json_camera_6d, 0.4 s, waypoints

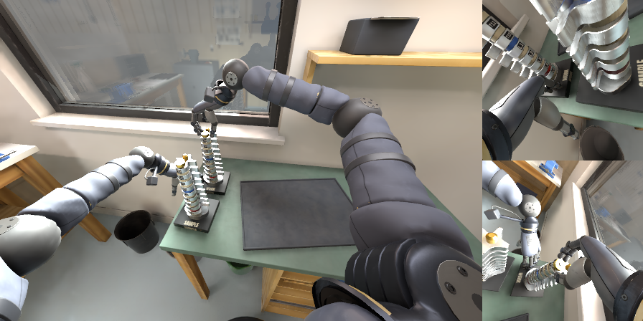R -124 -98 564, -5 76 65, -91 -30 29, 30, tips 14 25 124, 24 70 125, 6 70 125, -10 40 59, -22 40 54. L -222 118 676, 2 77 64, -91 28 -32, 96, tips 15 12 123, 21 -104 125, 4 -107 125, -12 -107 122, -28 -104 102. Base. Head -29 39. Camera 550, 0 -78 -63
{"right": {"position": [-0.124, -0.098, 0.564], "rotation": [-0.414, 0.574, -0.706, -0.909, -0.303, 0.286], "gripper": 0.030, "thumb": [0.014, 0.025, 0.124], "index": [0.024, 0.070, 0.125], "middle": [0.006, 0.070, 0.125], "ring": [-0.010, 0.040, 0.059], "little": [-0.022, 0.040, 0.054]}, "left": {"position": [-0.222, 0.118, 0.676], "rotation": [0.424, 0.573, -0.702, -0.906, 0.284, -0.315], "gripper": 0.096, "thumb": [0.015, 0.012, 0.123], "index": [0.021, -0.104, 0.125], "middle": [0.004, -0.107, 0.125], "ring": [-0.012, -0.107, 0.122], "little": [-0.028, -0.104, 0.102]}, "base": [0.000, 0.000, 0.000], "head": [-0.498, 0.679]}

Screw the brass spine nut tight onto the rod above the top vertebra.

{"right": {"position": [-0.125, -0.096, 0.564], "rotation": [-0.292, 0.605, -0.740, -0.956, -0.220, 0.196], "gripper": 0.031, "thumb": [0.015, 0.024, 0.125], "index": [0.024, 0.069, 0.125], "middle": [0.006, 0.070, 0.124], "ring": [-0.010, 0.040, 0.064], "little": [-0.022, 0.040, 0.057]}, "left": {"position": [-0.222, 0.122, 0.679], "rotation": [0.423, 0.569, -0.705, -0.906, 0.266, -0.328], "gripper": 0.096, "thumb": [0.015, 0.012, 0.124], "index": [0.021, -0.106, 0.125], "middle": [0.003, -0.106, 0.126], "ring": [-0.012, -0.107, 0.122], "little": [-0.028, -0.105, 0.102]}, "base": [0.000, 0.000, 0.000], "head": [-0.497, 0.679]}
